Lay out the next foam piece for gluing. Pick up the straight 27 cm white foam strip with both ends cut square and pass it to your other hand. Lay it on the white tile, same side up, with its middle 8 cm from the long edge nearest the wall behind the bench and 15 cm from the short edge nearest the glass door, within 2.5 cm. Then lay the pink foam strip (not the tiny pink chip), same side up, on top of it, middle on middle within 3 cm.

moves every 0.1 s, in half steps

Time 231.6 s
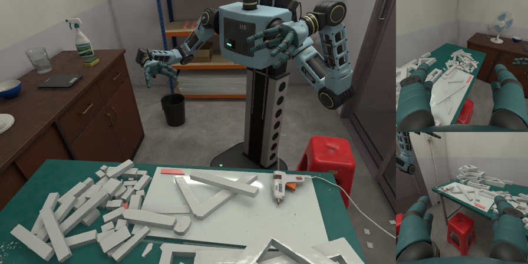C537 R450617509551517416414500449112t519434631i519566631m481566631r481434631e468629612 L543566432411534469467498594112t519566631i519434631m481434631r481566631e618619455

R502500501 L502498501
R500504503 L502502501
R500512503e500514500 L500512503e500514500
R500528503e500530500 L500528503e500530500
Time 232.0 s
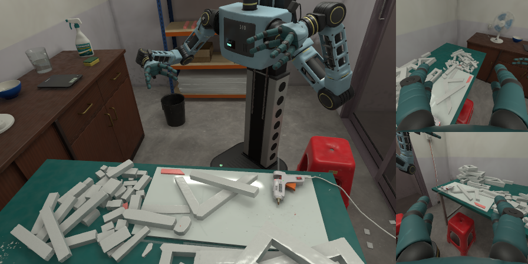C537 R450618509551517416414500449112t519434631i519566631m481566631r481434631e468629612 L543567432411534469467498594112t519566631i519434631m481434631r481566631e618620456

R502542501e500544500 L500544503e500544500
R502556501e501552498 L502556501e498556506
R502560501e503554500 L502560501e498562509
R502556501e503552500 L503556502e499556504
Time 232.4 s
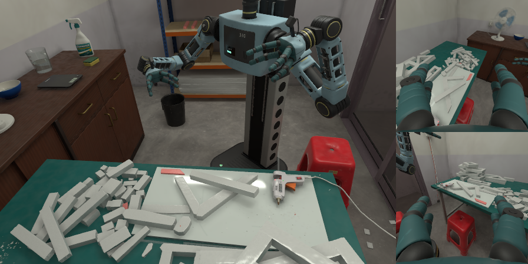C537 R450628509551517416414500449112t519434631i519566631m481566631r481434631e469638612 L543578432411534469467498594112t519566631i519434631m481434631r481566631e617629456

R502550501e500550500 L502550504e500550500
R502548501e498550499 L502548504e501548498
R500550503e500550500 L500550503e500550500
R500550503e500550500 L502550501e500550500
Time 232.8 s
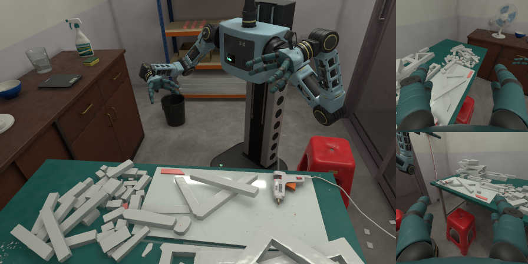C537 R450637509551517416414500449112t519434631i519566631m481566631r481434631e469647612 L543587432411534469467498594112t519566631i519434631m481434631r481566631e618638457

R500546503e500550500 L502546501e501548498
R502546501e498550499 L502546501e501546498
R502546501e498550499 L500546503e501548498
R502548501e500550500 L500548503e500550500
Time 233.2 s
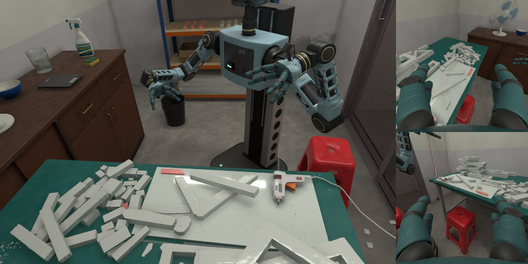C537 R450646509551517416414500449112t519434631i519566631m481566631r481434631e469656612 L543596432411534469467498594112t519566631i519434631m481434631r481566631e618647457

R502544501e498548499 L500544503e501544496
R502532501e496542499 L502532501e503534490
R500518503e496526499 L502516501e502518491
R500506503
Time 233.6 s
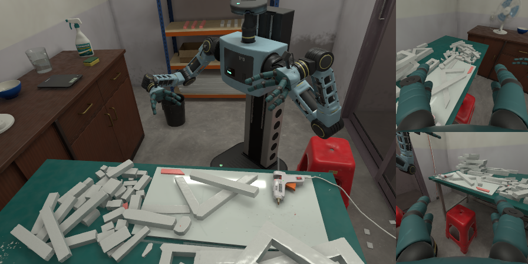C537 R450651509551517416414500449112t519434631i519566631m481566631r481434631e468664612 L543601432411534469467498594112t519566631i519434631m481434631r481566631e618654455

hold
hold
hold
L500512487510494500500t500495500i500505500m500505500r500495500
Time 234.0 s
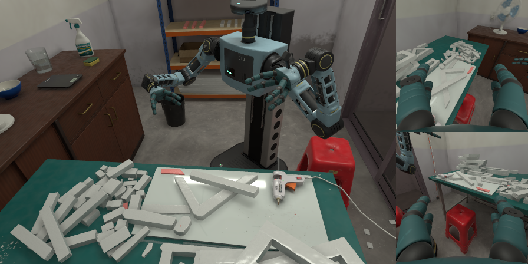C537 R450651509551517416414500449112t519434631i519566631m481566631r481434631e468664612 L543601432411534469467497594112t519566631i519434631m481434631r481566631e618654455

L498526473521486499500t500488500i500512500m500512500r500488500
L495546461534478499500t500488500i500512500m500512500r500488500
L493560454542472498500t500489500i500511500m500511500r500489500
L491570450551468497500t500489500i500511500m500511500r500489500
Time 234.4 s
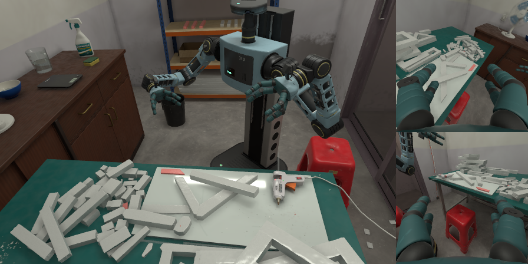C537 R450652509551517416414500449112t519434631i519566631m481566631r481434631e468664612 L542610424416541466454478586089t519552631i519447631m481447631r481553631e619655457

L492572445554466497500t500489500i500511500m500511500r500489500
L492572443554464497500t500489500i500511500m500511500r500489500
L493570441554464497500t500489500i500511500m500511500r500489500
L493570441552464495500t500490500i500511500m500511500r500489500
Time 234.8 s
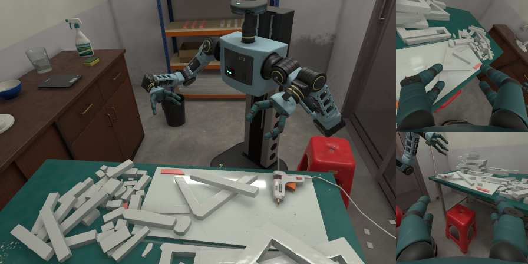C537 R450652509551517416414500449112t519434631i519566631m481566631r481434631e468664612 L541623413424555465438453563062t519538631i519460631m481460631r481540631e621654458

L493570441554464497500t500495500i500504500m500504500r500496500
L492570440554464497500t500497500i500505500m500505500r500495500
L492570440552464498500t500497499i500504499m500504499r500496499
L492570440551466497500t500492498i500513498m500513498r500487498
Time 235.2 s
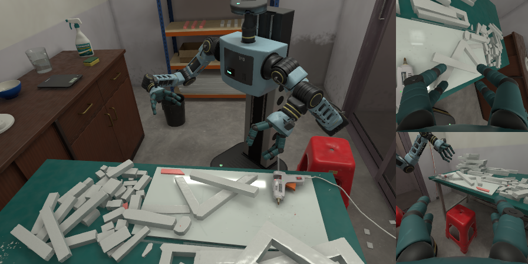C537 R450652509551517415414500449112t519434631i519566631m481566631r481434631e468664612 L539636402432567470427439530051t519533631i519466631m481466631r481534631e622650455

L492570440551466497500t500497499i500505499m500505499r500495499
L492570440554466497500t500502500i500499500m500499500r500501500
L493566441551466497500t500504501
L496556451542470498500
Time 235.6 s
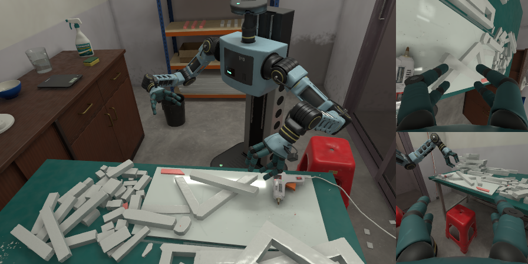C537 R450652509551517415414500449112t519434631i519566631m481566631r481434631e468664612 L537649392438576481423436494048t519532631i519468631m481468631r481532631e620644450

L499540463532476498500
L501522480
hold
L500500500
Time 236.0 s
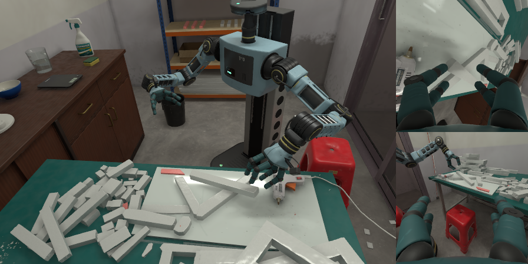C537 R450652509551517416414500449112t519434631i519566631m481566631r481434631e468664612 L537654388440579485424439480050t519533631i519467631m481467631r481533631e619641447

hold
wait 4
L501496506
hold
hold
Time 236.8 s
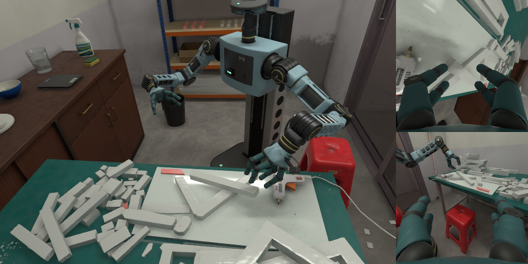C537 R450652509551517416414500449112t519434631i519566631m481566631r481434631e468664612 L537653388441579484424438481050t519533631i519467631m481467631r481533631e619641447

hold
R505500491502500501500t500506500i500494500m500494500r500506500 L496518502
R510502477505498504500t500512500i500488500m500488500r500512500 L492536501
R517502460508498506500t500512500 L480540497500502500500
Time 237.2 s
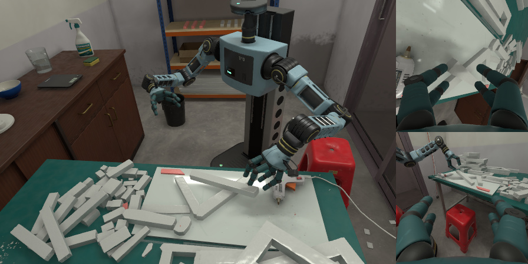C537 R451652506551519416415500448099t519443632i519558632m481558632r481442632e468664611 L536657388441579484423439481050t519533631i519467631m481467631r481533631e619641447

R522504446511496509500t500511500i500489500m500489500r500511500 L468530492500506500500
R526504439513496510500t500511500i500489500m500489500r500511500 L459516488500514500500
R525506436514496511500t500511500i500489500m500489500r500511500 L460506483500524500500
R526504434514496511500t500511500i500489500m500489500r500511500 L462500480500532500500
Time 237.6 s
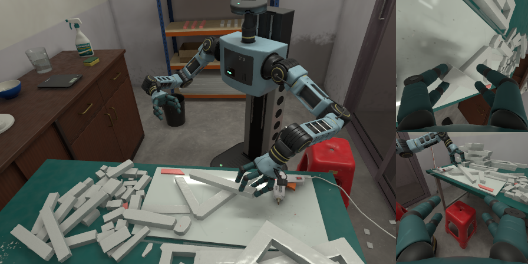C537 R456653495552529420416499446074t519456631i519546632m481546632r481454632e464662603 L529661386440579491422439488050t519533631i519467631m481467631r481533631e616638444

R526506434514496511500t500511500i500490500m500490500r500510500 L466496481499536502500
R528506433514496511500t500509500i500489500m500489500r500511500 L468496492499532502500
R526506434514496511500t500505500i500496500m500496500r500504500 L465500508499524502500
R526504434515498510500t500503500i500496500m500496500r500504500 L463504524499516502500
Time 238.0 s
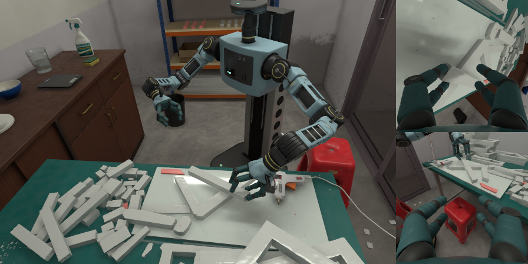C537 R460655482552540424418499443055t519466631i519537632m481537632r481463632e460660592 L523661385439579502421439503050t519533631i519467631m481467631r481533631e607636439

R528504435517498511500t500502499i500497499m500497499r500503499 L459508536
R529504434516498512500t500508498i500488498m500488498r500512498 L459508542500504500500
R528506433514496511500t500503499i500496499m500496499r500504499 L461508543500504500500
R526506434514496511500t500498500i500500501m500500501r500500501 L465506538
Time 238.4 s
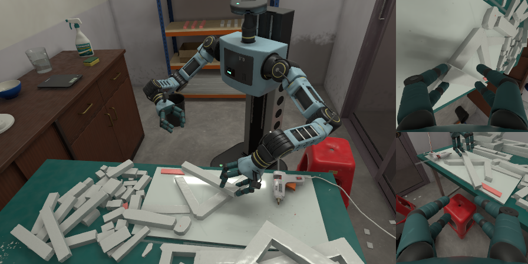C537 R465656470551550430419499441043t519471630i519530630m481530630r481470630e458656579 L515663392439579504421439506050t519533631i519467631m481467631r481533631e605638439

R526506434514496511500t500496501i500503501m500503501r500496501 L472502532
R526504434514496511500 L491482521
R528504433514496511500i500501500m500501500r500499500 L507460511500500500500
R528504433514498511500 L512442504498494496500
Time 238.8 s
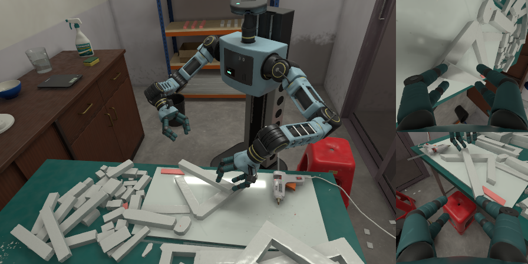C537 R470658458549559436421499438049t519467631i519532631m481532631r481467631e459650566 L514659395439579504421439506050t519533631i519467631m481467631r481533631e604638438

R529506434514498511500 L502436504496488489500
R529506434514498511500 L485440506491482483500
R526506434514496511500 L471446508489476479500
R526504434514496511500 L464452510489472476500
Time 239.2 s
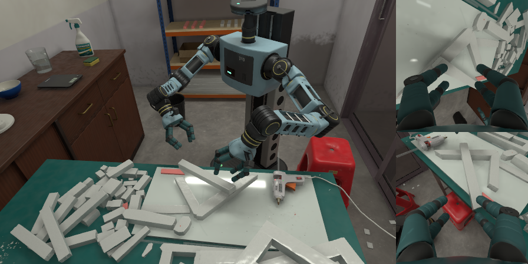C537 R475660446547568444423500436049t519467631i519533631m481533631r481467631e464641552 L511649395448585493415448499050t519533631i519467631m481467631r481533631e600634436

R526504439513496510500 L461456510489472476500
R521502451510498510500 L467460510491476480500
R516502464507500508500 L474468507491482485500
R509500482503500505500 L485478506495488491500
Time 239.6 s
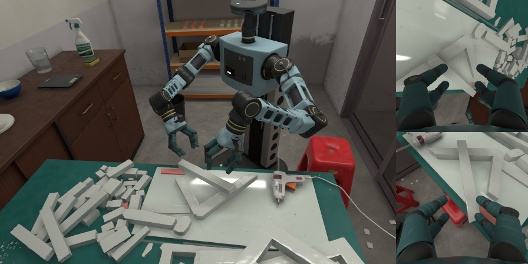C537 R478660437544574449424500435049t519467631i519533631m481533631r481467631e471631540 L506643396461590482410458489050t519533631i519467631m481467631r481533631e589632433

hold
R502498501
hold
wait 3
R502498507
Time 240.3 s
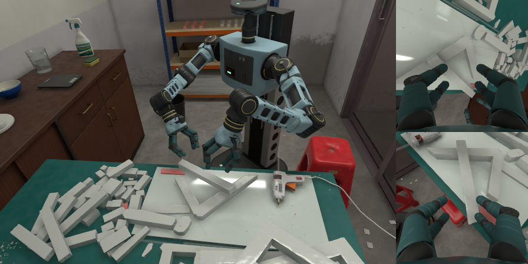C537 R478660436543574449424500435049t519467631i519533631m481533631r481467631e473630538 L505642396462591481409460488050t519533631i519467631m481467631r481533631e587631433

hold
R502498507
hold
hold
hold
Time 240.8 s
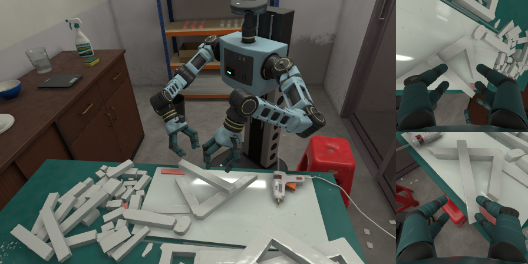C537 R478660436543574449424500435049t519467631i519533631m481533631r481467631e472631539 L505642396462591481409460488050t519533631i519467631m481467631r481533631e587631433

R499502492495504496500 L499498504497494495500t500497500i500504500m500504500r500496500
R496508479491510493500t500501500i500498500m500498500r500502500 L501498506495488491500t500494499i500509499m500509499r500491499
R495516468486516489500i500499500m500499500r500501500 L501498508493482487500t500499500i500501500m500501500r500499500
R494524462484518488500 L501498508492478484500t500502500
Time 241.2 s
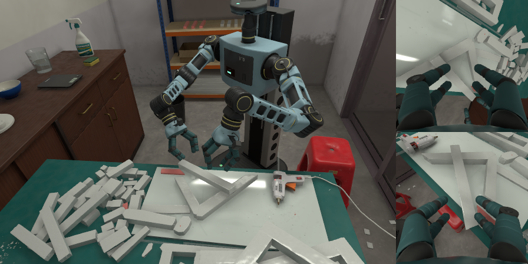C537 R478662432543569442420500440048t519468631i519532631m481532631r481468631e474631538 L505642396469592475408464482042t519530631i519471630m481471630r481529630e585631432

R496532469486514492500 L503498510491476480500
R498540480491510495500t500506500i500494500m500494500r500506500 L501496508491476480500
R499540492t500512500i500488500m500488500r500512500 L501498508491476480500e472480496
R500534500t500512500i500488500m500488500r500512500 L501498508491476483500e474472495
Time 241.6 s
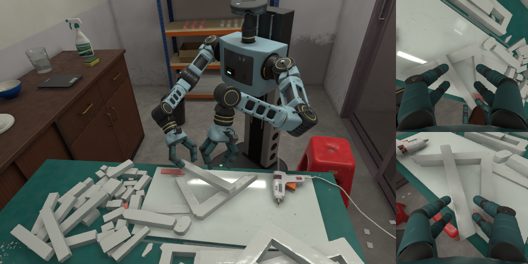C537 R477669428542565437417500444033t519476631i519525631m481525631r481475632e477633536 L506643397485593467408475470047t519532631i519469631m481469631r481531631e579629432

R500522503t500504499i500497499m500497499r500503499 L504498508489476481500e475470496
Rt500503499i500493498m500493498r500507498 L504498508492476481500e471472498
R502502504t500505498i500490496m500488496r500512496 L501498508492476481500e470472499
Rt500507498i500487496m500486496r500514496 L501498508492476481500e467470500
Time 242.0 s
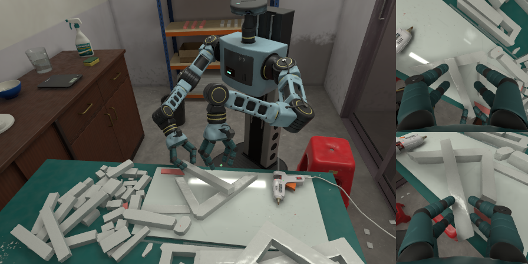C537 R477671427542565436417500445018t519482630i519516629m481522631r481478631e478633536 L507643398502592461411483457047t519532631i519469631m481469631r481531631e575624431

Ri500491497 L501498508491476480500e469466501
L501500508491476480500e473460502
R501498506498500499500i500499500 L501498508489476481500e472448500
R501496506e501500498 L501498508492476481500e471442505
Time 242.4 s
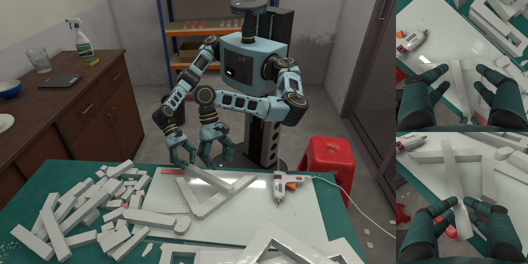C537 R477671427542564436417500445008t519485629i519510627m481520630r481480630e478633536 L507643399519588457417491445047t519532631i519469631m481469631r481531631e570616431

R501484506e493492499 L502498507492476481500e468442508
R502466504e493486499 L502498507492476481500e463446514
R502446504 L502500507489476481500e458450515
R502436504 L502500507491476483500e455454518
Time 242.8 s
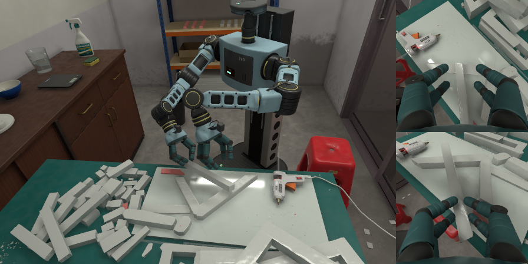C537 R477665427542564436417500445009t519485629i519510627m481519630r481481630e477632536 L508643399536582456425497433047t519532631i519469631m481469631r481531631e564606433

R502436504 L502498507492480484500e460462519
R502446504 L503498505493482487500e465470518
R502466504
hold
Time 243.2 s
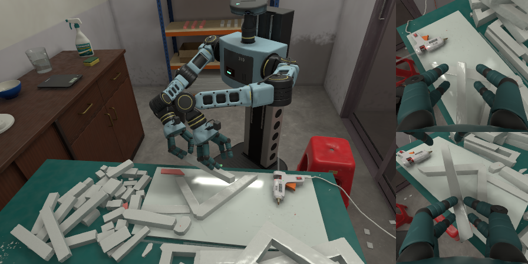C537 R477657427542564436417500445009t519485629i519510627m481518630r481481630e475629536 L508643400546578457432500426047t519532631i519469631m481469631r481531631e559600436

hold
L500498503
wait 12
Rm500492497
hold
hold
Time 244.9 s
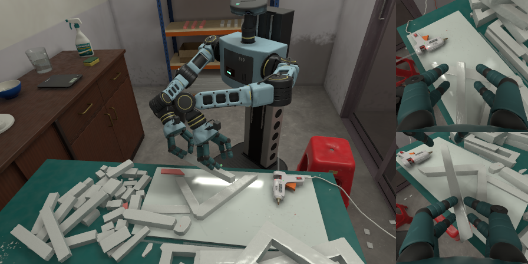C537 R477657427543564436417500445009t519485629i519510627m481517630r481482630e475629536 L508643400546578457432500426047t519532631i519469631m481469631r481531631e559600436

hold
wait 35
L495512509e492500504
L492528514502498501500e488498506
L485546522e483496509
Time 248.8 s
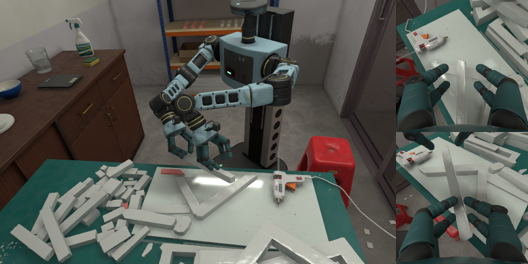C537 R477657427543564436417500445009t519485629i519510627m481517630r481482630e475629536 L507645401546578458432500426047t519532631i519469631m481469631r481531631e558600436

L483554525503498502500t500494500i500505500m500505500r500495500e479494511
L484552523t500488500i500512500m500512500r500488500
L487540520502498504500
L493524512t500488500i500511500m500511500r500489500
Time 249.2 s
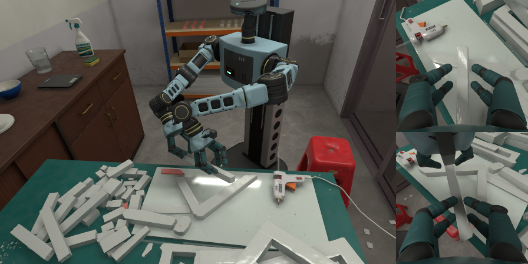C537 R477657427543564436417500445009t519485629i519510627m481517630r481482630e475629536 L504654404546579459433500425030t519523631i519477631m481477631r481523631e555600438

L497510508t500489500i500511500m500511500r500489500
Lt500498499i500504499m500504499r500496499
Lt500497498i500507497m500508497r500492497
Lt500496498i500510496m500512495r500488495
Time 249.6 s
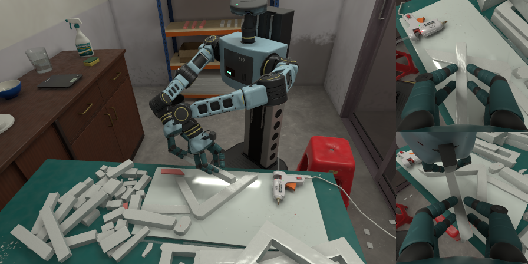C537 R477657427543564436417500444009t519485629i519510627m481517630r481482630e475629536 L504656405545580460434500425014t519515630i519485630m481483631r481518631e554601438

Lt500495498
Li500506498
Li500502499r500489496
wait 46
R501498506t500499500i500501500m500494498r500505498
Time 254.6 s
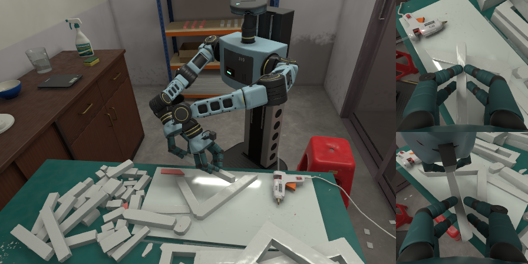C537 R477657427543564436417500445009t519485629i519510627m481517629r481484629e475629536 L504656405545580460434500425000t519511628i519494627m481485630r481516630e554601438

R498498509t500492501i500510502m500503500r500496500
R492496514t500482503i500522504m500515502r500484502
R483494522t500479502i500526503m500521502r500479502
R462488541t500484501
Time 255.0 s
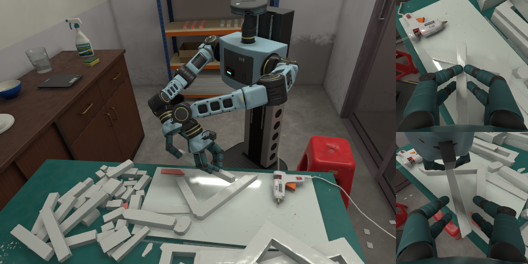C537 R475656430542564436417500445047t519467631i519531631m481531631r481469631e473630538 L504656405545580460434500425000t519511628i519494627m481485630r481516630e554601438

R444482561 L504498501
R448470582502500501500 L519498489
R468460595505498504500 L537498473500498500500
R491452605508496503500 L562500454500494500500
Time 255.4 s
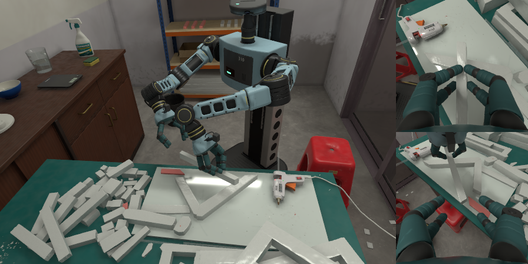C537 R467651444541566437417499445059t519462631i519538631m481537631r481463631e464636548 L508656402545580460434500425000t519511628i519494627m481485630r481516630e557601437

R506446609509496505500 L580502441502488501500
R511446608509496505500e454506571 L592506432502480501500
R513446607509496505500 L596508430502472501500
R512452598508496503500 L597510432499470502500
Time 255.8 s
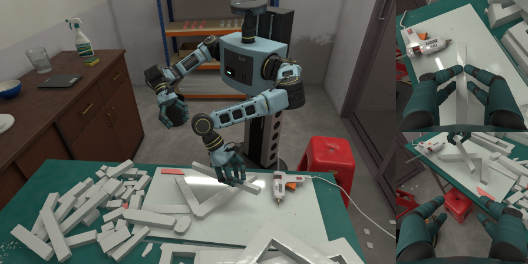C537 R468642463540570441417499444059t519462631i519538631m481537631r481462631e455638562 L524657389549581467445500417000t519511628i519494627m481485630r481516630e568602433

R510458581508496503500 L597510432499468502500
R508474552 L597510432500468503500
R504486524 L599510430500468503500
R501496508501498498500 L599510430500468503500
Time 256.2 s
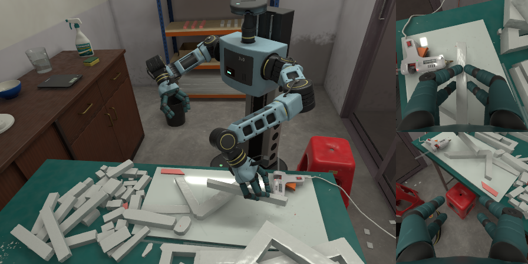C537 R469637471539572443418499443059t519462631i519538631m481537631r481462631e452638568 L542659377553582478462500407000t519511628i519494627m481485630r481516630e575604431

R500498503 L597510432500470500500
L595510435500470500500
L587514441499472502500
L569528455499478502500
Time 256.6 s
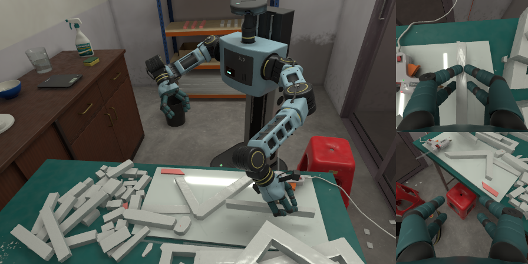C537 R469637471540572443418500442059t519462631i519538631m481537631r481462631e452638568 L558662365556582489480501402000t519511628i519494627m481485630r481516630e576608431

L548540469499486502500
L525548484
L509546495498498499500
L500536503
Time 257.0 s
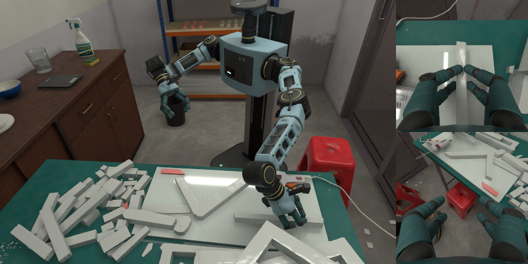C537 R469637471540572443418500442059t519462631i519538631m481537631r481462631e452638568 L563671362556582492485501401000t519511628i519494627m481485630r481516630e573613431

L499522504
L499510504
hold
hold
